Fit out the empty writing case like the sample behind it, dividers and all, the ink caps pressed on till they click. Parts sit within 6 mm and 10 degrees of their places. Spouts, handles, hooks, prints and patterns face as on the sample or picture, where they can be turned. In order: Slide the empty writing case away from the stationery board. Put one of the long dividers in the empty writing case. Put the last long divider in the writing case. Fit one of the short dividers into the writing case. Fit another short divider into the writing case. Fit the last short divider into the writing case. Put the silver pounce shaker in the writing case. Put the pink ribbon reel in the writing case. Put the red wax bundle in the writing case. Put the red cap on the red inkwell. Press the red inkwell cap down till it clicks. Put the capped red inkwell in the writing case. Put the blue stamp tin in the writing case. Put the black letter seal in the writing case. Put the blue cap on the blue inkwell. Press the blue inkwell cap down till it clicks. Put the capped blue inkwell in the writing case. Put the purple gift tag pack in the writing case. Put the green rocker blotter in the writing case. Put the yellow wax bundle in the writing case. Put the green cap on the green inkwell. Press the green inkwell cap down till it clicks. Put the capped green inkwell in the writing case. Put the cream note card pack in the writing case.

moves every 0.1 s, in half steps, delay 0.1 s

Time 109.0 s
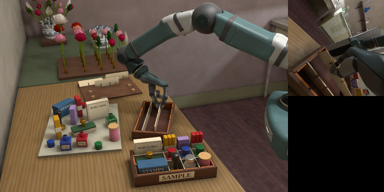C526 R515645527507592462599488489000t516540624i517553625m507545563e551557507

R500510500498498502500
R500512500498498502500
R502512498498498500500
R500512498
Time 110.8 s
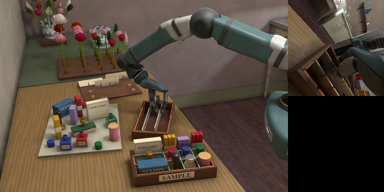C526 R515650527507592461599488491000t516540624i517553625m507545563e550561508

R500506500
hold
hold
Rt499504498i501495498
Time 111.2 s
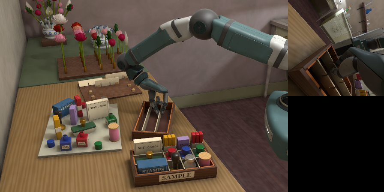C526 R515651527507592461599488491000t516540624i517554625m507545563e550561508

R500500500500500500500t500501500i500499500
Rt500498500i500502500
Rt500496500i500504500
Rt500496500i500504500
hold
Rt499497500i499503500m500499505
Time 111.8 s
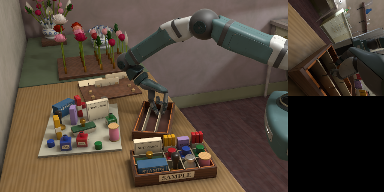C526 R515651527507592461599488491001t516536624i517558625m507545563e550561508

Ri499502500m500499504
R500484500t499498500i499502500m500499508
R500456500
R501428494m500501504
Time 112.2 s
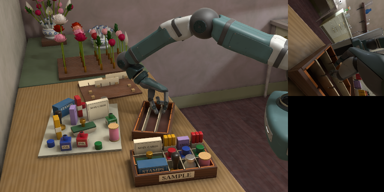C526 R515647527507592461599488491003t515534624i516560625m507543570e551558508

R500408486500498500500m500500502
R500414460500492500500m499500502
R499438425500484500500
R499466399500478500500m500500502
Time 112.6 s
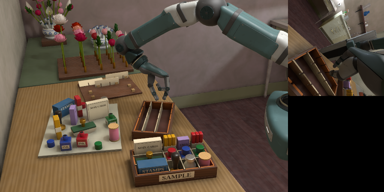C526 R515630518509592462599489497004t515533624i516561625m506543573e554545500

R499486389498474498500
R501496389498472498500m500500501
R501500389498472500500
R501500389500470500500
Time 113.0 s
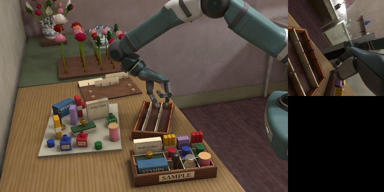C526 R515628494517592464598488517004t515533624i516561625m506543574e553538485

R501500389500470500500
R502500391498470500500
R504500391498470500500
R506500392500470500500
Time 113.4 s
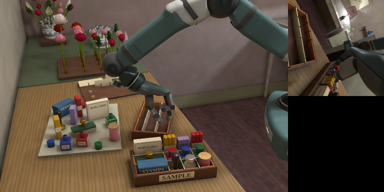C526 R515628469525592469591488539004t515533624i516561625m506543574e553536469

R508500392500470500500
R512500393498470500500
R516498393498470500500
R520498394498470500500
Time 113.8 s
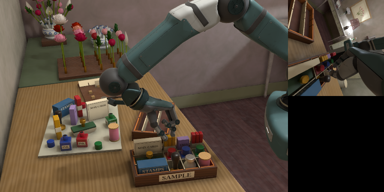C526 R518628445532592476580488559004t515533624i516561625m506543574e555536454

R522500394498470500500
R522500394498470500500
R522500394500470500500
R524500394500472500500
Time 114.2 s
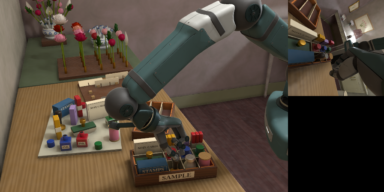C526 R523628421536592484564488576004t515533624i516561625m506543574e558538439

R524500394498472500500
R524502396498474500500
R523500400500476500500
R521500414500480500500
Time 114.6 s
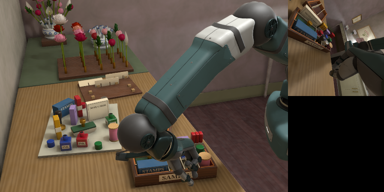C526 R529628398539592492548488587004t515533624i516561625m506543574e562544424

R516500432498484500500
R509500457498488500500
R503500482
hold
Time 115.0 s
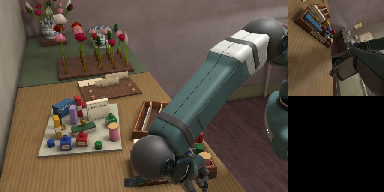C526 R532628387540592495540488591004t515533624i516561625m506543574e564549418

hold
hold
hold
R498500502
R497500504
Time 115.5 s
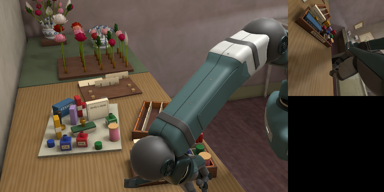C526 R531628387540592495540488591004t515533624i516561625m506543574e564549418

R498500502500500500500
hold
hold
hold
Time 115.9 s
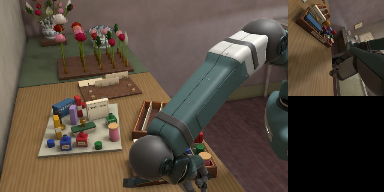C526 R531628387540592494540488591004t515533624i516561625m506543574e564549418

B500500495
B500500487
B500500476
R499498504 B500500467
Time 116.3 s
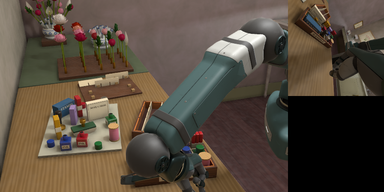C526 R529628391539592493543488589004t515533624i516561625m506543574e562549421

B500500458
B500500451
R498500502500500500500 B500500443
B500500437
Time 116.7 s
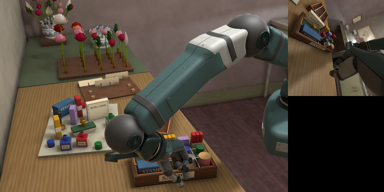C526 R519628407538592487556488582004t515533624i516561625m506543574e557549432

B500500431
R502500502 B500500426
B500500422
R500500502 B500500420
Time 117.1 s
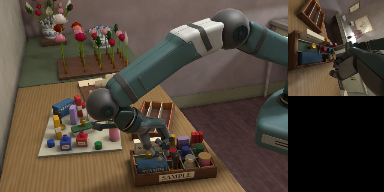C526 R509628434534592479572488568004t515533624i516561625m506543574e551549450

B500500419
B500500418
B500500418
B500500420
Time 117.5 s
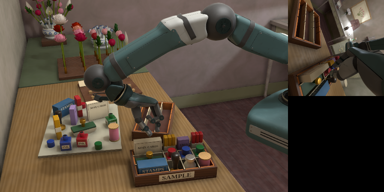C526 R505628465528592471587488548004t515533624i516561625m506543574e550549470

B500500424
B500500428
B500500433
B500500439
